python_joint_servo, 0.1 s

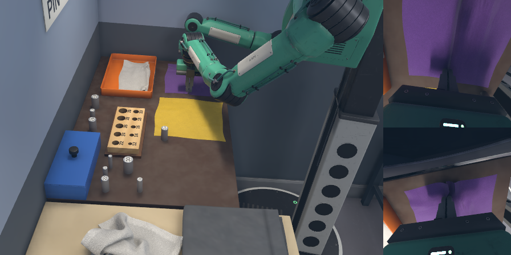R joints 6 18 -1 94 18 -99 83, 500 -364 13, 0 0 -100, -99 -17 0, 2. L joints 35 -13 -66 63 27 -89 -16, 471 -189 13, 0 -1 -100, -99 -17 0, 2. Torso joints 796. Base. Camera 272 1252 899, 9 -80 -60, -98 -18 8
right.servo_j([0.103, 0.314, -0.020, 1.647, 0.319, -1.735, 1.448])
right.gripper.move(0.002)
left.servo_j([0.610, -0.229, -1.158, 1.093, 0.472, -1.551, -0.287])
left.gripper.move(0.002)
torso.move(0.796)
base.move(0.000, 0.000, 0.000)

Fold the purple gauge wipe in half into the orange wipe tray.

right.servo_j([0.103, 0.313, -0.020, 1.639, 0.319, -1.730, 1.446])
right.gripper.move(0.004)
left.servo_j([0.608, -0.230, -1.156, 1.084, 0.473, -1.545, -0.290])
left.gripper.move(0.004)
base.move(0.000, 0.000, -0.001)
